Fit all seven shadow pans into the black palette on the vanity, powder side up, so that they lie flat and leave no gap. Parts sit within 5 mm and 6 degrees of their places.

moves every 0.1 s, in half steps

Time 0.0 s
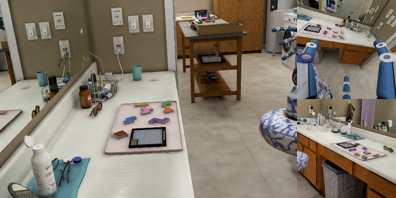C519 R653571629408534520529522593142t500418647i571541647m429541647e680516549

hold
B503501500
B511504500
B521509500
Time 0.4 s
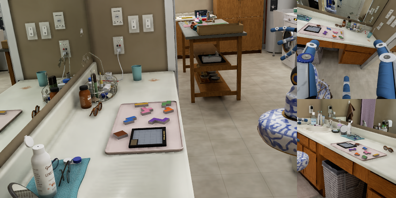C519 R650571629408533520528522593142t500418647i571541647m429541647e678516550

B531513500
B538516500
B544518501
B546520501
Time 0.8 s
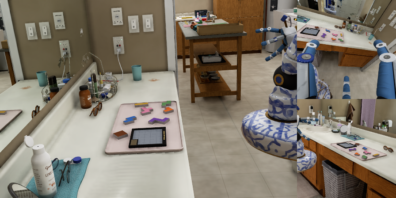C519 R631571631408534520528522593142t500418647i571541647m429541647e661516551

B546520500
B543518500
B538515500
B530512501
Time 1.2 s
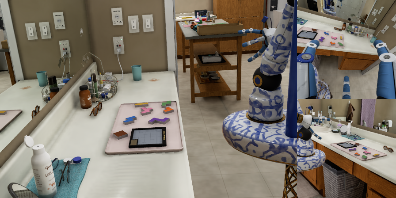C519 R612571632408534520528522593142t500418647i571541647m429541647e641516552

B520509500
B510505500
hold
hold
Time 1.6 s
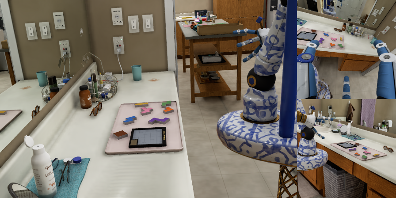C519 R608571632408534520528522593142t500418647i571541647m429541647e634516553

hold
hold
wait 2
R494502501t500503500i498499500m502499500
R486504501500500498500t500507502i491495503m509495503
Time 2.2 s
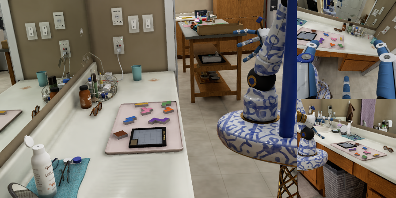C519 R607571633408534520528522593142t500419647i570541647m430540647e635516553

R470508501501500494500t500501500i499499500m501499500
R452512501501502490500t500503499i498499499m502499499
R432520503501502488500t500502499i499500498m501500498
R422524504503502486500t500503499i498499499m502499499
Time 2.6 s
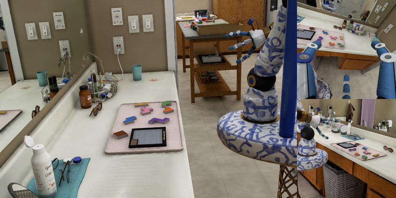C519 R597574633411540521530519593135t500424647i565538647m435538647e634517548

R448516503t500502501i497498501m503498501e484500486
R482504500t500513502i483490503m517490503e472492503
R496500500500500500500t500503500i498498500m502498500e469492507
R460514502501500492500t500501499i501500499m499500499e479498496
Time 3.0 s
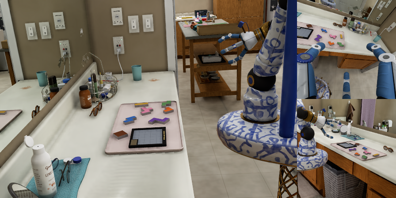C519 R590576633412543522532517593114t500433648i555532649m445532649e629517547

R410530505502502484500t500501500i498499500m502499500e491502487
R380540506504502478500t500498500i502502499m498502499e489500491
R372546505504502476500t500503499i499500499m501500499e489496507
R370550505504502478500t500505499i499500499m501500499e489490527
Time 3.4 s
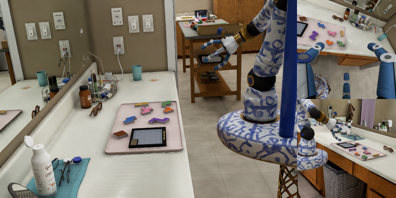C519 R567584635420556523535510593120t500431647i558534647m442534647e627516547

R370552505504504478500e483484548
R370554507504504478500t500504500i497498500m503498500
R370556505506502475500t500503500i497498500m503498500
R374558505506502477500i497498500m503498500
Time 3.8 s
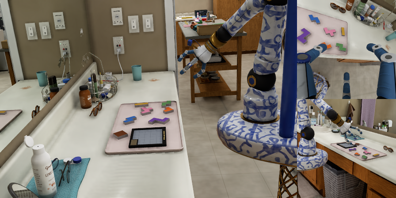C519 R540597636432568526538502593111t500437647i555532647m445532647e620512561

R380558504504502478500t500503500i496497500m503498500
R400550504504504481500m503498500
R420536504505502487500t500502500i497498500m503498500
R434530503503502490500t500504500i496498500m503498500
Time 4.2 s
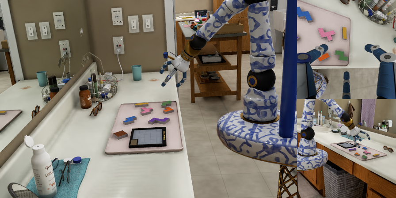C519 R518608637443577529539494592103t500440647i551529647m448530647e607512580

R438528504503502490500t500508500m504498500
R442528504503502492500t500503500i496498500m504498500
R460520502503502494500t500501500i496498500m504498500
R478512502t500501500m503498500
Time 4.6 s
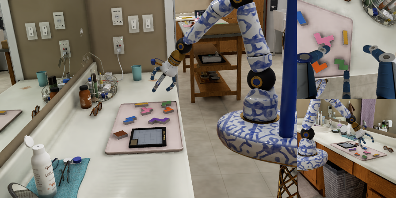C519 R506613637448580530539491592093t500445647i547527647m453528647e595514586

R492506501
Rt500499500
Rt500508500i487493499m512493499
Rt500500499i499500500m501500500
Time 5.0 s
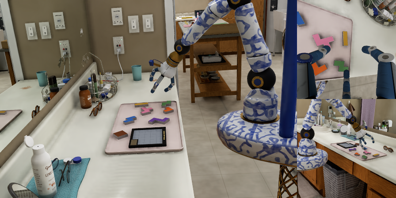C519 R505614637448580531539491591085t500447647i543525647m457525647e594515586

Rt500501500m498501500
Rt500498500i506503500
hold
hold
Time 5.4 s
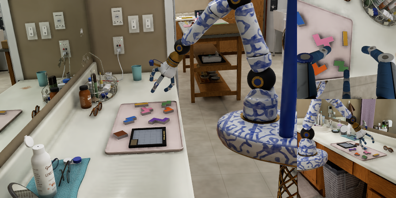C519 R505614637448580531539491591087t500448646i544526647m456526647e594515586

R494502503497500494500t500502500i499499500m501499500
R488508505495500490500t500507500i493496500m506496500
R483516510490500485500t500512500i490494500m510494500
R477520512488500479500t500512500i490494500m510494500
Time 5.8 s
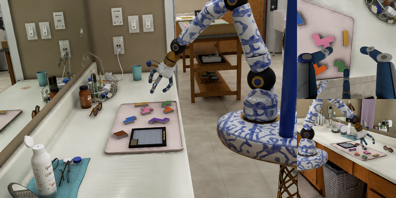C519 R503616638453584528539492592075t500455647i539523647m460523647e590516589

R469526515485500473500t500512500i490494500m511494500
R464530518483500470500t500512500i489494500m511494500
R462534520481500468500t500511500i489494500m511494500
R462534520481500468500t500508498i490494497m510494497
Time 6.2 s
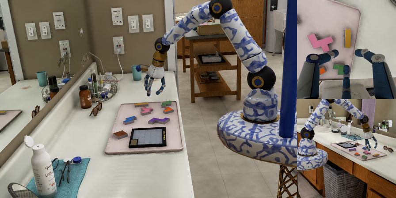C519 R497622641470594518537494593049t500469647i528516647m472516647e575525598

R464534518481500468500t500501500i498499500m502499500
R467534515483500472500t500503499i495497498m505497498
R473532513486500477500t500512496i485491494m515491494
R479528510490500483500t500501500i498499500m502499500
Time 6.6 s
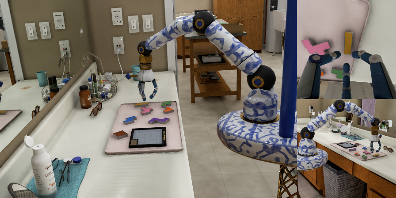C519 R490630645495600503536499593027t500477645i518510644m482510644e560540606

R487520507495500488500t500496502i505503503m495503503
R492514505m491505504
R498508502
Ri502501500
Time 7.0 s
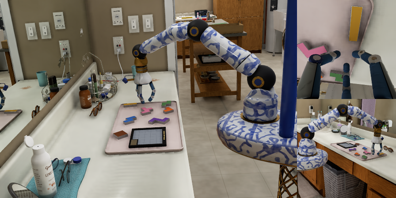C519 R488634646500600500536500593036t500474647i522513647m478513647e556546609

hold
hold
hold
R492500501t500497500i503502500m497502500
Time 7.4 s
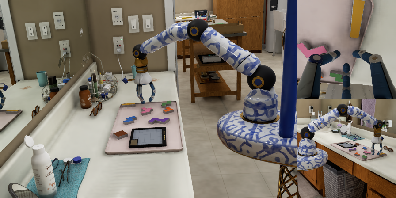C519 R488634646500600501536500593037t500473647i523513646m477513647e556546609

R480498502
R464498504500498500500
R450500505500496500500
R442502506500496500500
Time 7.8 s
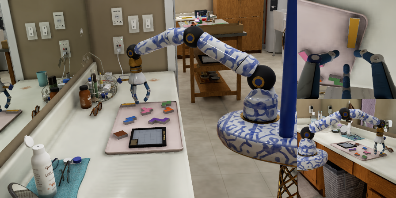C519 R479634647500600500535500594043t500471647i526515647m474515647e551553610

R442502506500496500500
R456502505
R474502503
R488500501
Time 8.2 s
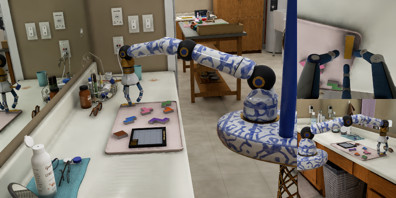C519 R471634647500600500533500594043t500471647i526515647m474515647e544568611

hold
hold
hold
hold
R500504502500498500500
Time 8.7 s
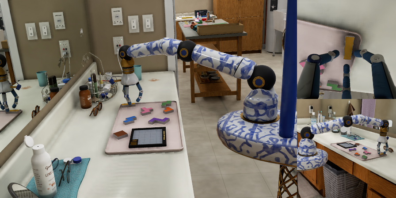C519 R471634647500600500533500594043t500471647i526515647m474515647e544569611

R498508502
R498512500
R498514498
R500510498
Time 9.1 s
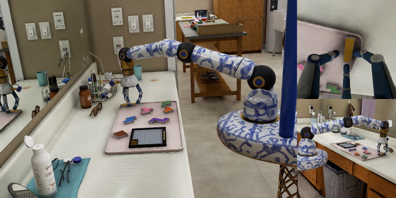C519 R471637647500600500533500595043t500471647i526515647m474515647e543571611

R500508498t500503500i498499500m503498500
R500504498t500508500i493496500m508496500
R500504498t500512500i490494500m511494500
Rt500506500i495497500m505497500
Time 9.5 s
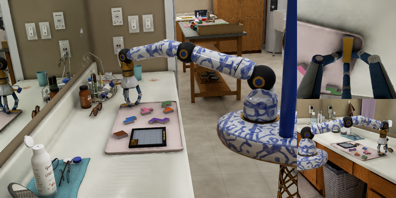C519 R471638647500600500533500595027t500480647i519511647m482511647e543570611

Rt500500499i498499498m503498498
Rt500502497i495497496m506497495
Rt500504497i494496496
Rt500507497i493495497m507496497
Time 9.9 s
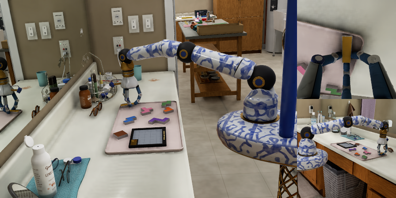C519 R471638647500600500533500595024t500480645i518510645m484509644e543570611

Rt500507498
hold
Ri493495497
Rm506496498
Ri493494497
Rt500507497m506495497
hold
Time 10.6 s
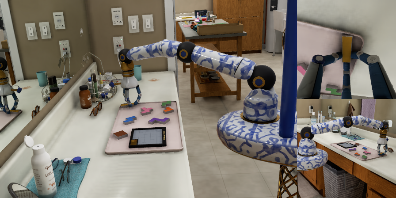C519 R471638647500600500533500595023t500480646i518510645m485509645e543570611

R500498500
R500492500
R500486500
R502478498
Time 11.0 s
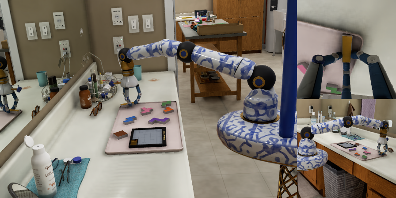C519 R471637647500600500533500595023t500480646i518510645m485509645e543570611

R503472492500496500500
R508470477500490500500
R514472462498482500500
R524480441498472500500i493493496m505496497
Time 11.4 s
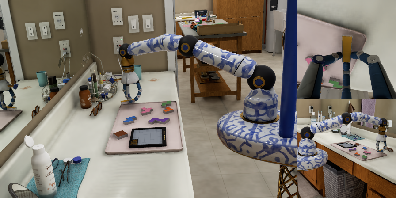C519 R472631642500600500525500597023t500480646i518510645m485509645e546561608

R530490424498464500500
R537494408500458500500
R540496399498454500500
R543498393498450498500
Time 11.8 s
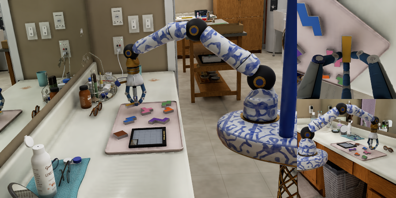C519 R480629623499600500495500600023t500480646i518510645m485509645e554543599

R543500391498450498500
R543500391498450498500
R543500393498450498500
R541502391498450498500t500508496m504496498
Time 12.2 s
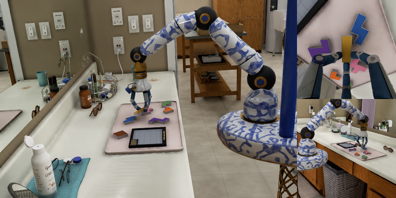C519 R489630600499600500458500591023t500480646i518510645m485509645e562532591

R541504391498450500500
R541508395498450500500
R540510399498452498500
R533512410498458498500
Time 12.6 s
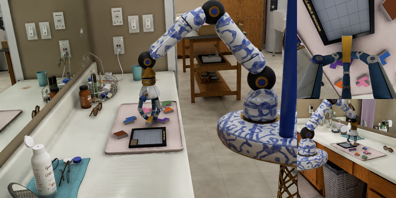C519 R498631576499600500428499569023t500480645i518510645m485509645e567526583

R528512425498466498500
R522510443498474500500
R516508462498482500500
R508506479498490500500
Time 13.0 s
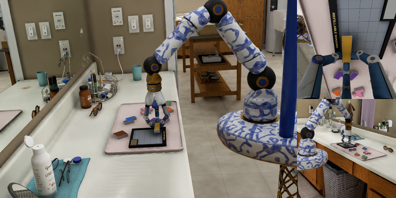C519 R504634563499600499415500552023t500480645i518510645m485509645e568525580

R503502492
hold
Ri493492496m503496498
hold
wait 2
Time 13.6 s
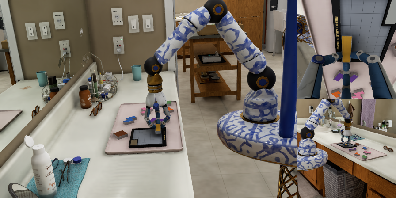C519 R504634562499600499414500551023t500480645i518510645m484508645e568525580

R500500502
R503502506498500500500t500507497i495493497m501497500
R505504508498500502500t500506498i496495498m500498500
R505504506
